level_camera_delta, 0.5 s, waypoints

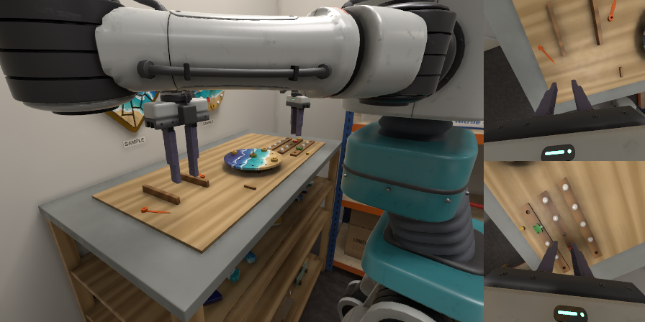R 247 258 1074, -1 100 -1, -32 1 95, 34. L -136 212 498, 0 100 0, 68 0 73, 37. Base. Camera 334, -1 35 94, 100 2 0

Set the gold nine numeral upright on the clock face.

R536528578501500500500 L500500500 B500500500
